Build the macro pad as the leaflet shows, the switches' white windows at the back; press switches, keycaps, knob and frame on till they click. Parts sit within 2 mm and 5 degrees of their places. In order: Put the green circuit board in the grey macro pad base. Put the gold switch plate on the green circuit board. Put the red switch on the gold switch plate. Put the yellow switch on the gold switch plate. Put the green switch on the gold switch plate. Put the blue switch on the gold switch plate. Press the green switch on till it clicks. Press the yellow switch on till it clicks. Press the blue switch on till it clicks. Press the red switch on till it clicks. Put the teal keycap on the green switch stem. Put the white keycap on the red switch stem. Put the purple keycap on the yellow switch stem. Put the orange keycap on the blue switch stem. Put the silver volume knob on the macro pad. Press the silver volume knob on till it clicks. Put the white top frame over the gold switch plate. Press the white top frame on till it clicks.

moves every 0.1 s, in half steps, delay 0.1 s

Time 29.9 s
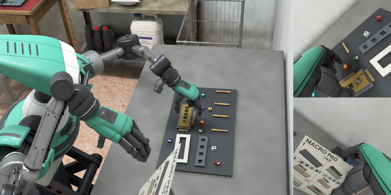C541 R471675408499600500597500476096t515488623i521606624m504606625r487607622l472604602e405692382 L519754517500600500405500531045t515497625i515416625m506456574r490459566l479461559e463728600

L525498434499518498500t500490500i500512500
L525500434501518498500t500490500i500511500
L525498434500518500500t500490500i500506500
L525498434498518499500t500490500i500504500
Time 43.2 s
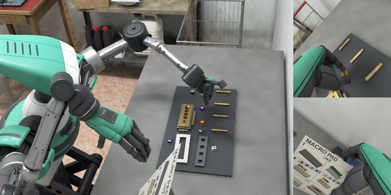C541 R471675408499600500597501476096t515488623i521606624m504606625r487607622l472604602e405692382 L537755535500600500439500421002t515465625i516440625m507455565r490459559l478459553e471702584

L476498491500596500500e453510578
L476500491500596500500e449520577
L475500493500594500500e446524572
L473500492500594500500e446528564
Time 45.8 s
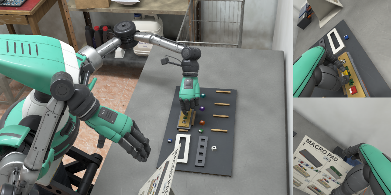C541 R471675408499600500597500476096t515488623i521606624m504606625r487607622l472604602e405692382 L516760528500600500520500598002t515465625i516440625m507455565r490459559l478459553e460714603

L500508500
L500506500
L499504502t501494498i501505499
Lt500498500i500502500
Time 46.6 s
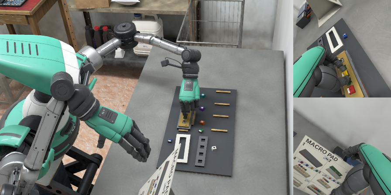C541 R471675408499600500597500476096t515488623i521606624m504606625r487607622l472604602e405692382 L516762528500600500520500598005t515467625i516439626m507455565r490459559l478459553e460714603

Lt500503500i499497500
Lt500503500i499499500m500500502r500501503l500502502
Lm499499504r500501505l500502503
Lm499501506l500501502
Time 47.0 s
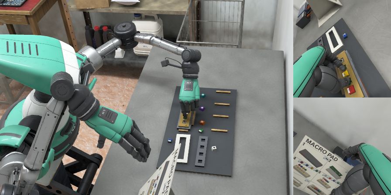C541 R471675408499600500597500476096t515488623i521606624m504606625r487607622l472604602e405692382 L516762528500600500520500598009t515470625i515436626m507455567r490460561l478461555e460714603

Lr500500504l501500502
Lm500501504
Lr500500502l501500502
Lm500500502l500500502
hold
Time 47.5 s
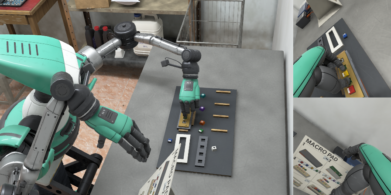C541 R471675408499600500597500476096t515488623i521606624m504606625r487607622l472604602e405692382 L516762528500600500520500598008t515470625i515436626m506457574r490460566l478461558e460714603

Lm500500501l500500502
hold
L500496500t500501500i500499500
L500482500
L501466498
L502464492500506500500
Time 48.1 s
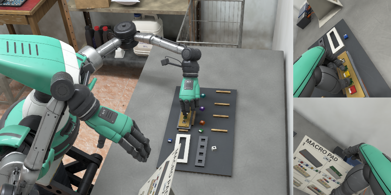C541 R471675408499600500597500476096t515488623i521606624m504606625r487607622l472604602e405692382 L516758528500600500520500598010t515471625i515436626m506457574r490460566l478461560e460713603

L509472482500512500500
L523484463500524500500
L535492443500534500500e559486423
L541498430500542500500e566488400
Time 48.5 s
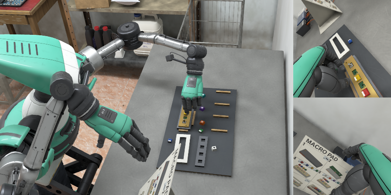C541 R471674408499600500597500476096t515488623i521606624m504606625r487607622l472604602e405692382 L520754520500600500536500593010t515471625i515436626m506457574r490460566l478461560e468711593

L544502427500544500500e561496386
L534514439500536500500e545506401
L522524458501526498500e529510427
L514522481501514498500
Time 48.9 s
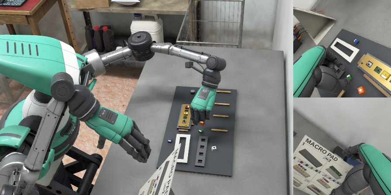C541 R471675408499600500597501476096t515488623i521606624m504606625r487607622l472604602e405692382 L527756508499600500558500581010t515471625i515436626m506457574r490460566l478461560e477711575

L504520493
L501512498
hold
hold
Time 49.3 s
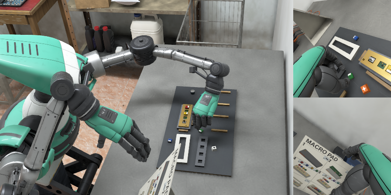C541 R471675408499600500597500476096t515488623i521606624m504606625r487607622l472604602e405692382 L528760506500600500561500579010t515471625i515436626m506457574r490460566l478461560e479713570

hold
L499510502500502500500
L499522502
L499528502500502500500
L500526500
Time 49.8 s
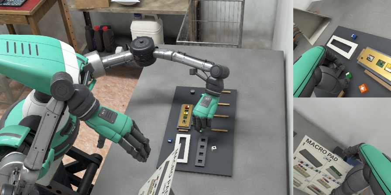C541 R471675408499600500597500476096t515488623i521606624m504606625r487607622l472604602e405692382 L528763507500600500562500578010t515471625i515436626m506457574r490460566l478461560e479714570

L500518500
L500512500
hold
hold
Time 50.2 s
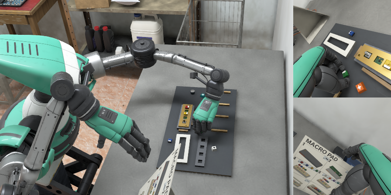C541 R471675408499600500597500476096t515488623i521606624m504606625r487607622l472604602e405692382 L528766507500600500562500578010t515471625i515436626m506457574r490460566l478461560e479716570

Lt500495500i500504500
Lt500493500i500506500
Lt500493500i501507500
Lt500494499i501507499
Li501505498l501500499
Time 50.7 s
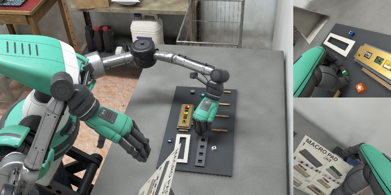C541 R471675408499600500597500476096t515488623i521606624m504606625r487607622l472604602e405692382 L528766507500600500562500578003t515466625i515440626m506457574r490460566l478461560e479716570

Lt501492497i501508497m500500497r500500497l501500497
L500502500
Lm500500497r500500497l500500497
Lt501493498m500500497r500500497l500500498
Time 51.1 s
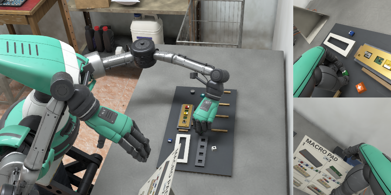C541 R471675408499600500597500476096t515488623i521606624m504606625r487607622l472604602e405692382 L528766507500600500562500578001t515465625i516441626m506456572r490460563l479461557e479716570

hold
Lm500500497r500499497l501499498
L500496500
L499476502m500500497l500499498
L498456501498498499500
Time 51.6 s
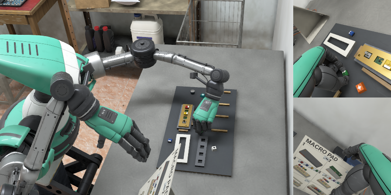C541 R471675408499600500597500476096t515488623i521606624m504606625r487607622l472604602e405692382 L528766507500600500562500578002t515465624i516441626m506456568r490459559l479460554e479716570

L495450503498486499500r500499499e492474521
L491456508500470500500e484476541
L487470517500446500500e471480573
L481482524500424500500e456484596
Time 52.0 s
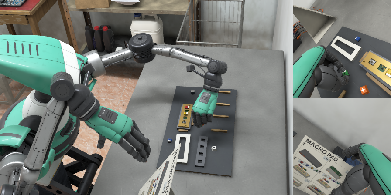C541 R471675408499600500597501476096t515488623i521606624m504606625r487607622l472604602e405692382 L528757507500600500553500585002t515465624i516441626m507456566r490458559l478459553e477712574

L477492529500410500500e441490604
L477496529498404499500e433488597
L476498526498402499500e433486581
L476500526498404501500e440488566
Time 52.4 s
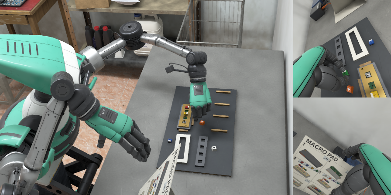C541 R471675408499600500597501476096t515488623i521606624m504606625r487607622l472604602e405692382 L523755514500600501484499599002t515465624i516441626m507456566r490458558l478459553e462708599

L476498526498406499500e447488547
L476500526500406500500
L478500525500406500500
L481500524500408500500
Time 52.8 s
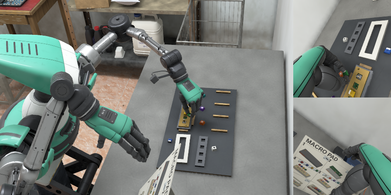C541 R471675408499600500597501476096t515488623i521606624m504606625r487607622l472604602e405692382 L518755520500600500424500565002t515465624i516441626m507456566r490458558l478459553e454706607

L484508520500426500500
L490516514500448500500
L493522509502470501500e509494490
L497524503e506494493
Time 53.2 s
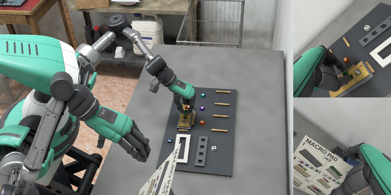C541 R471674408499600500597500476096t515488623i521606624m504606625r487607622l472604602e405692382 L515756523500600499403501525002t515465624i516441626m507456566r490458558l478459553e454706607

L500516500
hold
hold
hold
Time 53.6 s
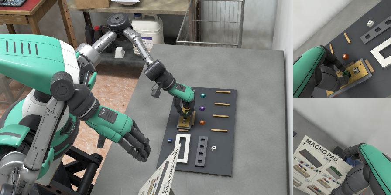C541 R471675408499600500597500476096t515488623i521606624m504606625r487607622l472604602e405692382 L515760523500600500402500520002t515465624i516441626m507456566r490458558l478459553e455705606

L498500501
L498502501
L498504499
L498506499
L500506500
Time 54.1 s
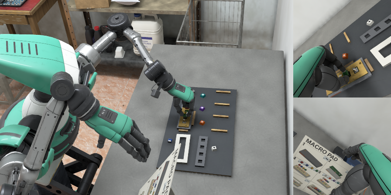C541 R471675408499600500597500476096t515488623i521606624m504606625r487607622l472604602e405692382 L514761523500600500402500520002t515465624i516441626m507456566r490458558l478459553e455705606

Lt501495499i501505499
L500500500t500498500i500502500
Lt500501500i500499500
Lt500501500
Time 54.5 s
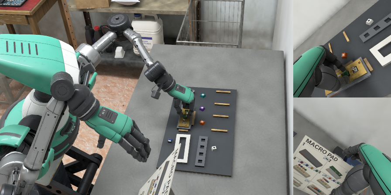C541 R471675408499600500597500476096t515488623i521606624m504606625r487607622l472604602e405692382 L514761523500600500402500520002t515466625i516440626m507456566r490458558l478459553e455706606

Lt500502499i500498499
Lt500502500i499497500
Lt500503500i499496500
Lt500503500m500500502r500500502l500500502
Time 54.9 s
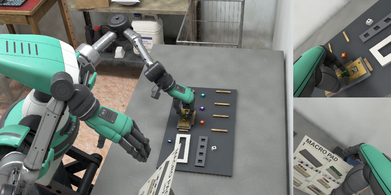C541 R471675408499600500597500476096t515488623i521606624m504606625r487607622l472604602e405692382 L514761523500600500402500520006t515468625i515437626m507456566r490458558l478459553e455706606

Li500499500m500499504r500500503l500501504
Lr500500504
Lm500499504r500500503l501501504
hold
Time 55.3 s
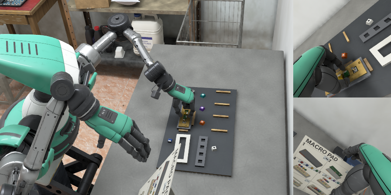C541 R471675408499600500597500476096t515488623i521606624m504606625r487607622l472604602e405692382 L514761523500600500402500520010t515470624i515435626m507456569r490458562l478460556e455706606

Lr500500502l500500502
Lm500500502l500500501
hold
L500498500t500501500r500501501
L499482502m499501501
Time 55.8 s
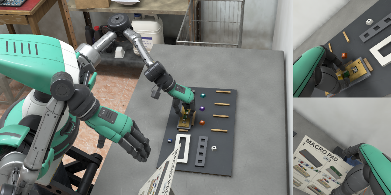C541 R471675408499600500597500476096t515488623i521606624m504606625r487607622l472604602e405692382 L514761523500600500402500520010t515470624i515436626m507455573r490459565l479461559e455706606

L498466499500502500500r500501501
L495464495500512500500m500501501
L492472485500526500500i500499500
L483484472500550500500
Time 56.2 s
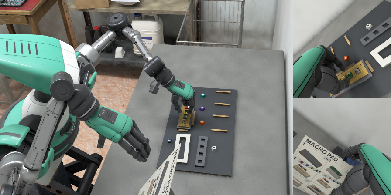C541 R471675408499600500597500476096t515488623i521606624m504606625r487607622l472604602e405692382 L513755522500600500404500529010t515471624i515436626m506456574r490460566l479461559e454705607

L476494460500572500500
L472500451499588502500e503502497
L470500446499596502500
L470498444500598500500
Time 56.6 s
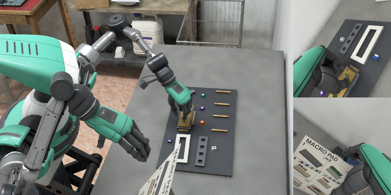C541 R471675408499600500597500476096t515488623i521606624m504606625r487607622l472604602e405692382 L508754514500600501432499573011t515471624i515435626m506456575r490460566l479461559e454705607

L470500446500598500500
L470500446498598501500
L469502448498594501500e551504446
L475512457498576501500e544504448
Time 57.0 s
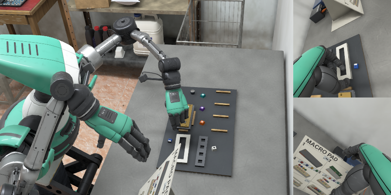C541 R471674408499600500597500476096t515488623i521606624m504606625r487607622l472604602e405692382 L502754502500600500497500600011t515471624i515435626m506456575r490460566l479461559e462707600

L482522468499554502500
L490526483499530502500
L495524495500512500500
L498514501
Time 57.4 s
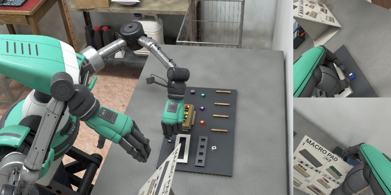C541 R471675408499600500597500476096t515488623i521606624m504606625r487607622l472604602e405692382 L499758496500600500531500595011t515471624i515435626m506456575r490460566l479461559e469708591

hold
L500500500
hold
L500502500
L498510501500502500500
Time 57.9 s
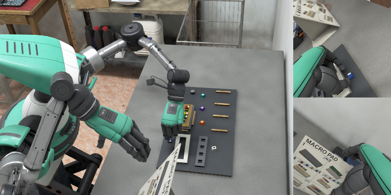C541 R471675408499600500597500476096t515488623i521606624m504606625r487607622l472604602e405692382 L499760496500600500532500595011t515471624i515435626m506456575r490460566l479461559e469709591

L498520501500504500500
L498524499
L500524500
L500518500
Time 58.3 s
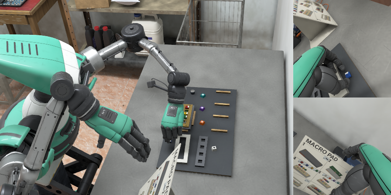C541 R471675408499600500597500476096t515488623i521606624m504606625r487607622l472604602e405692382 L498763497500600500533500594011t515471624i515435626m506456575r490460566l479461559e469711591

L500512500
hold
hold
Lt500497500i500504500
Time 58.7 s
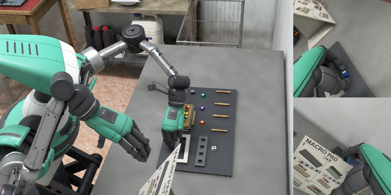C541 R471675408499600500597500476096t515488623i521606624m504606625r487607622l472604602e405692382 L498766497500600500533500594011t515471624i515435626m506456575r490460566l479461559e470712591

Lt500495500i500506500
Lt500495500i500506500
Lt501495500i501507500
Lt500499500i500504500
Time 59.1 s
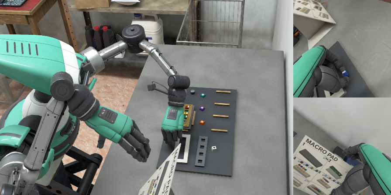C541 R471675408499600500597500476096t515488623i521606624m504606625r487607622l472604602e405692382 L498766496500600500533500594004t515467625i515440626m506457574r490460566l479461559e470712591

Lt501496499i501506498m500500499r500500499l500500499
Lt501493498i502507497m500500497r500500497l500500497
Lt501490497i501508497
Lm500500497r500500497l501500497
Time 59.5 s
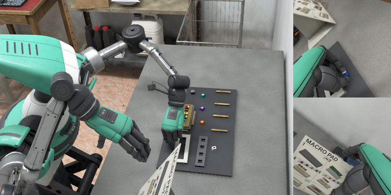C541 R471675408499600500597500476096t515488623i521606624m504606625r487607622l472604602e405692382 L498766497500600500533500594002t515467625i516442626m507456572r490460564l479461557e470712591

Lt501492498i501508498m500500497r500500497
Lm500500497l501499498
L500498500m500500497r500499498l500499498
L500478500
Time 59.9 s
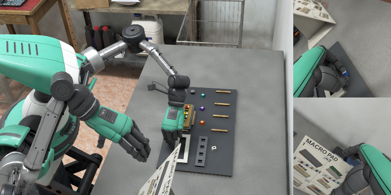C541 R471675408499600500597500476096t515488623i521606624m504606625r487607622l472604602e405692382 L498766497500600500533500594002t515466624i516442626m507456569r491460561l479460555e470712591

L499456502500498500500m500500497r499499498l500499499e495480503
L503450511500486500500e485474515
L510458524500470500500
L520472541500444500500
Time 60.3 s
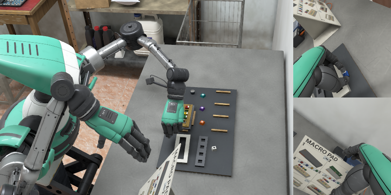C541 R471675408499600500597500476096t515488623i521606624m504606625r487607622l472604602e405692382 L500757499500600500522500597002t515466624i516442626m507456566r490459559l479459553e467708594

L527484560500422500500
L532492569500408500500
L535496573500402500500e439498555
L535500573500400500500
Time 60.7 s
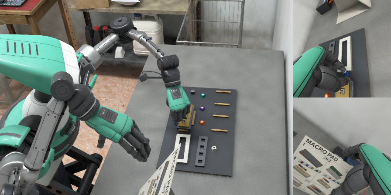C541 R471675408499600500597501476096t515488623i521606624m504606625r487607622l472604602e405692382 L507755513500600500459500591002t515466624i516442626m507456566r490459559l479459553e455707607

L536500572500400500500
L536500572501402498500
L535500568501408498500
L527508551501428498500
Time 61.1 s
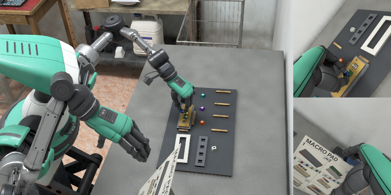C541 R471675408499600500597500476096t515488623i521606624m504606625r487607622l472604602e405692382 L514755528500600499409500542002t515466625i516442626m507456566r490459559l479459553e449709612

L517518534502452501500e503494497
L508524517502474501500
L503520505
L499514502
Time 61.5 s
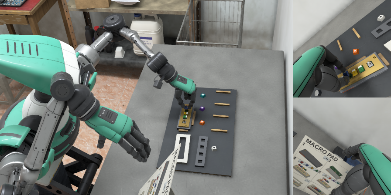C541 R471675408499600500597501476096t515488623i521606624m504606625r487607622l472604602e405692382 L517759533500600499402500519002t515466625i516442626m507456566r490459559l479459553e449709612

hold
hold
L500500500502500501500
hold
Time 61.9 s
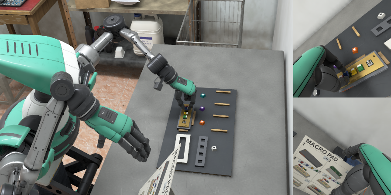C541 R471675408499600500597500476096t515488623i521606624m504606625r487607622l472604602e405692382 L517760533500600500402500520002t515466625i516442626m507456566r490459559l479459553e449709612

hold
L500502500
L501506498500498500500
L501508498
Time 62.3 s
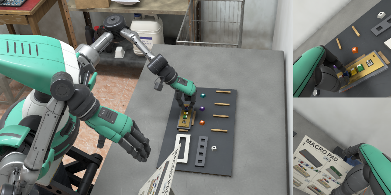C541 R471675408499600500597500476096t515488623i521606624m504606625r487607622l472604602e405692382 L517760533500600500402500519002t515466624i516442626m507456566r490459559l479459553e449709611

L500506500t501494498i501506498
Lt500498500i500502500
Lt500501500i500499500
L498500499t500501500i500499500
